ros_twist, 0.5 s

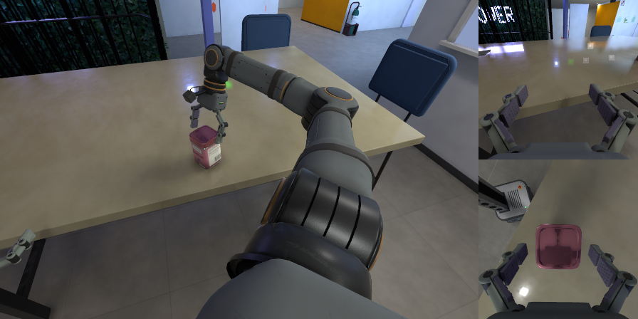R 442 -519 110, 9 33 -94, 96 -27 0, 106. L 684 -43 68, 50 -86 -14, -87 -50 0, 106. Camera 92 -75 550, 33 -63 -70, -89 -46 0

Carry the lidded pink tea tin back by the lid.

right_twist: {linear: {x: -0.009, y: -0.034, z: 0.092}, angular: {x: 0.00, y: 0.00, z: 0.00}}
right_gripper: {position: 0.106}
left_twist: {linear: {x: 0.000, y: 0.000, z: 0.000}, angular: {x: 0.00, y: 0.00, z: 0.00}}
left_gripper: {position: 0.106}
